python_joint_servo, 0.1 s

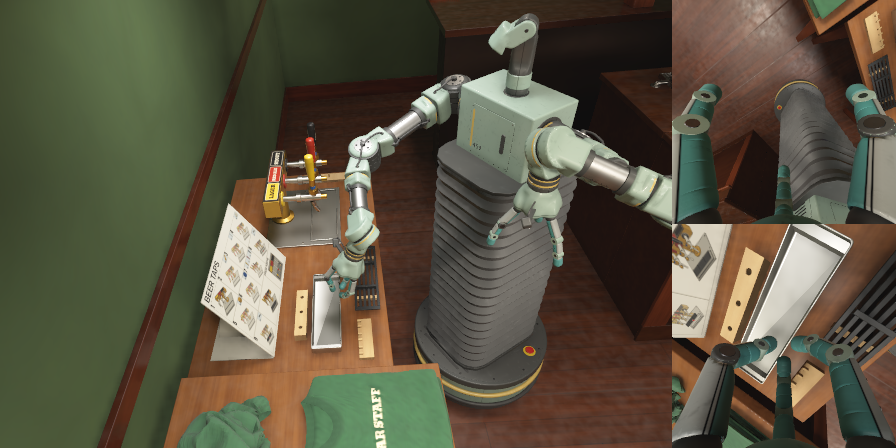R joints 78 4 -101 63 -143 89 72, 625 -33 105, 29 -17 -94, -80 50 -34, 20, tips 0 -18 147, 15 9 147, -15 9 147. L joints 128 71 -95 122 -117 140 -32, 334 360 450, 0 0 -100, 84 -54 0, 142, tips 0 82 147, 71 -41 147, -71 -41 147. Torso joints 431. Base. Camera 1059 855 1204, -34 -68 -65, -86 51 -8
right.servo_j([1.354, 0.068, -1.769, 1.094, -2.489, 1.558, 1.260])
right.gripper.move(0.020)
right.move_thumb(0.000, -0.018, 0.147)
right.move_index(0.015, 0.009, 0.147)
right.move_middle(-0.015, 0.009, 0.147)
left.servo_j([2.235, 1.240, -1.663, 2.121, -2.040, 2.451, -0.567])
left.gripper.move(0.142)
left.move_thumb(0.000, 0.082, 0.147)
left.move_index(0.071, -0.041, 0.147)
left.move_middle(-0.071, -0.041, 0.147)
torso.move(0.431)
base.move(0.000, 0.000, 0.000)

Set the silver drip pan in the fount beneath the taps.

right.servo_j([1.338, 0.041, -1.779, 1.041, -2.481, 1.526, 1.219])
right.move_index(0.016, 0.009, 0.147)
right.move_middle(-0.016, 0.009, 0.147)
left.servo_j([2.235, 1.239, -1.662, 2.121, -2.039, 2.452, -0.566])
